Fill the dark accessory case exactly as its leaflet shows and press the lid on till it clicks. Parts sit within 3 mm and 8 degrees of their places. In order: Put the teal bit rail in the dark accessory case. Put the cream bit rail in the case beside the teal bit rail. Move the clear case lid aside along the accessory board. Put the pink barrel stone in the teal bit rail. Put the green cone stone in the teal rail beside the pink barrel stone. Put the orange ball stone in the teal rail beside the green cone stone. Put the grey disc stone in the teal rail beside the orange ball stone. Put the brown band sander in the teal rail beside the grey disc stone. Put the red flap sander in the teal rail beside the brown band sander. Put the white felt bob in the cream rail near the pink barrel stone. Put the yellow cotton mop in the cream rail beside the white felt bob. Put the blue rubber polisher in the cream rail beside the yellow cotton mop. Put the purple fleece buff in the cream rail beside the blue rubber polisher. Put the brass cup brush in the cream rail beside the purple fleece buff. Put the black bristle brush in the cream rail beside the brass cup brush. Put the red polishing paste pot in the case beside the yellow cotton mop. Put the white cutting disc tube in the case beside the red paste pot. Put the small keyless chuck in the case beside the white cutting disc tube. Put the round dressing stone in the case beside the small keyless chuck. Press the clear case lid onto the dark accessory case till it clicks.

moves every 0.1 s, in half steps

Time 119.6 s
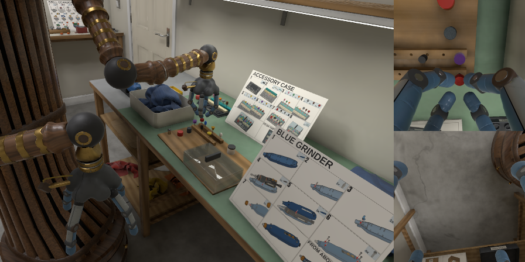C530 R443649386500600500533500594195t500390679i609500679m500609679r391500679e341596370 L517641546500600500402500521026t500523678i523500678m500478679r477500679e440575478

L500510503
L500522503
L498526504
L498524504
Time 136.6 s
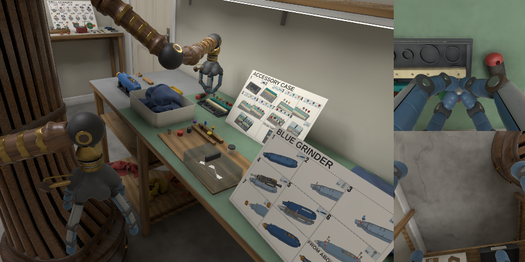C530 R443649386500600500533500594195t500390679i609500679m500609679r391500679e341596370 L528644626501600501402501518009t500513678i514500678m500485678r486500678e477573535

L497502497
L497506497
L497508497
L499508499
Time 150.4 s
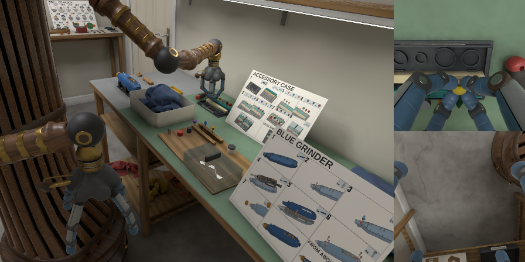C530 R443649386500600500533500594195t500390679i609500679m500609679r391500679e341596370 L533648619506600504402505518013t500516678i517500677m499484678r483501678e474575528

L499506501
hold
hold
Li491500496m502510495
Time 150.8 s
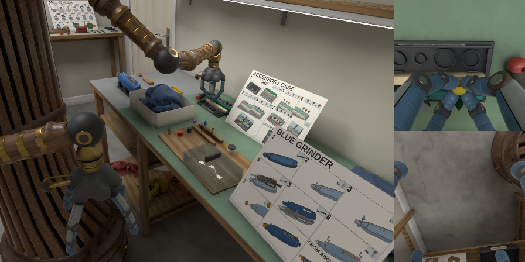C530 R443649386500600500533500594195t500390679i609500679m500609679r391500679e341596370 L533649619506600504402505518013t500516678i517500677m499484678r483501678e474575528

hold
Lt500497499i496500498m501505498r505500498
Lt500501500i500500499m499500500r500501500
Li501500500m499499500r499500500
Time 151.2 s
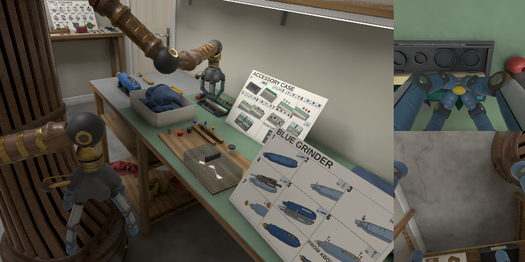C530 R443649386500600500533500594195t500390679i609500679m500609679r391500679e341596370 L533649619506600504402505518015t500517678i518501678m500483679r483501678e473575528

Lt500501499i501500499m499499499r498500499
Lt500502499i502500499m500498499r498500499
Lr498500500
Lt500502500m500498500
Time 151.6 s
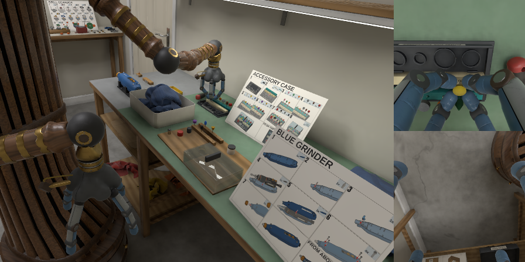C530 R443649386500600500533500594195t500390679i609500679m500609679r391500679e341596370 L533649619506600504402505518019t500520677i520501677m499481678r480501678e473575528

hold
L497496500t500504501i504499502m500495501r496500501
L497490500t500504501m501495501
L499478499i504499502r496500501
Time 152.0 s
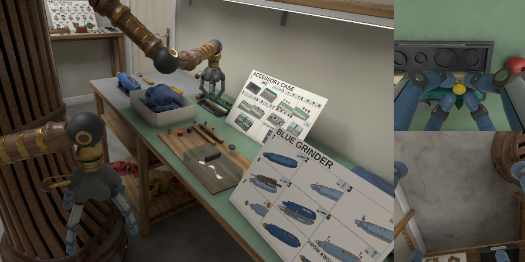C530 R443649386500600500533500594195t500390679i609500679m500609679r391500679e341596370 L533649619506600504402505518027t500524678i523500678m499477679r477501678e474575528

L499464499
L497452484t500495500i496500500m500505500r504499500
L493446463t500495500
L489446440t500498500i498500499m500502499r502500499e494486446
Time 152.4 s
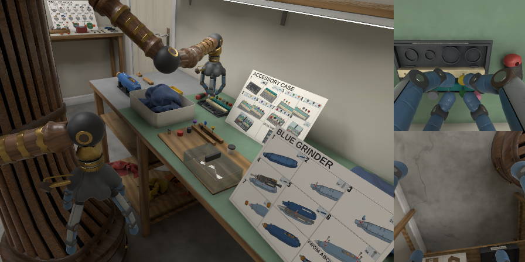C530 R443649386500600500533500594195t500390679i609500679m500609679r391500679e341596370 L532639615506600504402505518023t500521679i521500679m500479679r478500679e474574523

L487452417499500501500t500497498i494500497m500506497r506500497e485488430
L485462400497502503500t500499500i499500500m500501500r502500500e474494424
L483470394497502506500t500498499i497500499m500504499r503500499e467496425
L483476394t500496498i494500497m500507497r506500497e463494426
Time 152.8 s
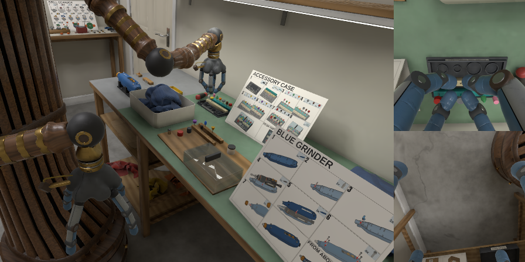C530 R443649386500600500533500594195t500390679i609500679m500609679r391500679e341596370 L529630595505600504402504519018t500519678i518500678m500482678r482500678e468572507

L483482394497502506500t500493497i490500495m500511495r510500495e461494427
L484488393r508500496e460494431
L484496390496502504500e455496435
L484504390496502504500t500506503i507500504m500492504r493500504e451496439
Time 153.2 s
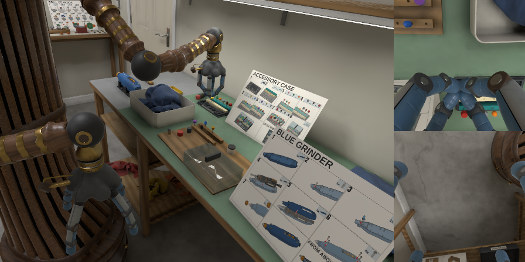C530 R443649386500600500533500594195t500390679i609500679m500609679r391500679e341596370 L526628571503600502402503520005t500513676i512500675m500489675r488500675e457572490

L483510394496502504500t500506503e451496442
L485516400e450496448
L486524410498500504500e453498456
L488532427
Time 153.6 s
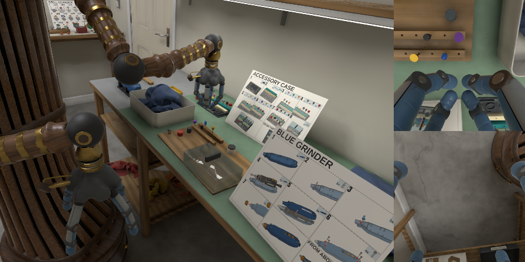C530 R443649386500600500533500594195t500390679i609500679m500609679r391500679e341596370 L523631548501600501402501521018t500519679i518500678m500481679r482500678e445571478

L490542447
L495542467
L498538486497502500500
L497526497
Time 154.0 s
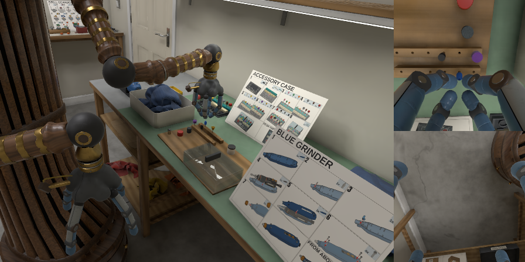C530 R443649386500600500533500594195t500390679i609500679m500609679r391500679e341596370 L521640540500600501402500521018t500519679i519500678m500481679r481500678e439574476

hold
hold
L500498503
hold
hold
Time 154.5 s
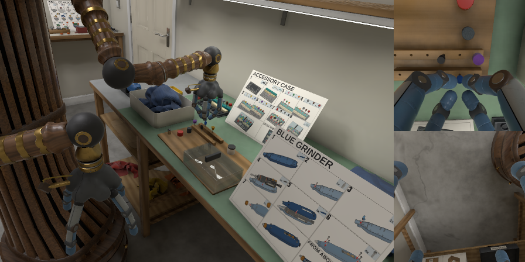C530 R443649386500600500533500594195t500390679i609500679m500609679r391500679e341596370 L521642540500600500402500522018t500519679i519500678m500481679r481500678e439575476

hold
L498500504
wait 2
L500500503
hold
L500502503
